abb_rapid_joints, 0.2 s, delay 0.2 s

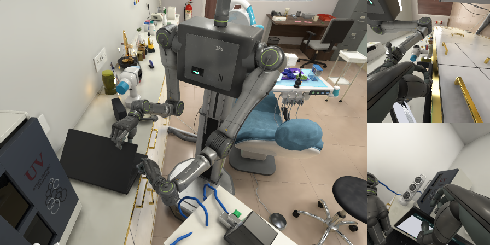R joints -2 -6 128 18 -47 -21, 596 -175 165, 69 16 -70, 68 17 71, 28, tips 24 24 127, 20 87 129, 7 52 88, -12 48 78, -25 46 71. L joints 33 -9 54 -109 96 33, 572 -124 7, 18 -81 -56, 83 43 -35, 0, tips 39 -93 112, 30 -131 145, 6 -48 76, -12 -45 70, -26 -44 65. Torso joints 935. Camera 1031 357 868, -68 -36 -64, -50 87 4
T_ROB_R: MoveAbsJ [-2.3,-6.1,128.0,18.1,-46.5,-21.3], vmax, fine, tool0;
T_ROB_R: g_MoveTo 27.8;
T_ROB_R: Set_thumb [23.8,23.9,127.4];
T_ROB_R: Set_index [19.7,87.1,129.0];
T_ROB_R: Set_middle [7.3,51.8,88.3];
T_ROB_R: Set_ring [-11.8,48.2,78.4];
T_ROB_R: Set_little [-25.4,46.4,70.8];
T_ROB_L: MoveAbsJ [33.3,-8.8,54.1,-109.2,95.8,33.5], vmax, fine, tool0;
T_ROB_L: g_MoveTo 0.0;
T_ROB_L: Set_thumb [38.7,-93.0,112.4];
T_ROB_L: Set_index [29.6,-131.2,144.6];
T_ROB_L: Set_middle [6.2,-48.2,76.5];
T_ROB_L: Set_ring [-11.8,-44.9,70.0];
T_ROB_L: Set_little [-26.3,-44.5,64.7];
Set_torso [934.6];

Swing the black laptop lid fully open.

T_ROB_R: MoveAbsJ [4.3,-6.5,126.1,12.8,-46.2,-16.0], vmax, fine, tool0;
T_ROB_R: g_MoveTo 13.5;
T_ROB_R: Set_thumb [26.2,30.6,121.4];
T_ROB_R: Set_middle [7.3,51.1,88.4];
T_ROB_R: Set_ring [-11.9,48.6,78.9];
T_ROB_R: Set_little [-24.6,46.4,70.9];
T_ROB_L: MoveAbsJ [31.7,-9.8,56.4,-113.5,94.6,31.9], vmax, fine, tool0;
T_ROB_L: Set_thumb [38.6,-93.0,112.4];
T_ROB_L: Set_index [49.2,-118.2,147.2];
T_ROB_L: Set_middle [6.3,-48.2,76.4];
T_ROB_L: Set_ring [-11.6,-44.7,70.6];
T_ROB_L: Set_little [-25.8,-44.6,64.4];
